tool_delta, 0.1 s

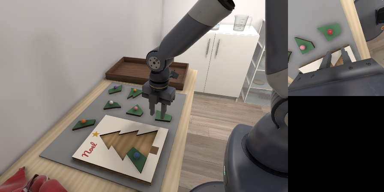R 43 437 522, -1 100 0, 87 1 -50, 34. Base. Camera 511, -1 56 83, 100 2 0

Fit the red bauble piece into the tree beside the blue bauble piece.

R543496503499501501500 B500500500
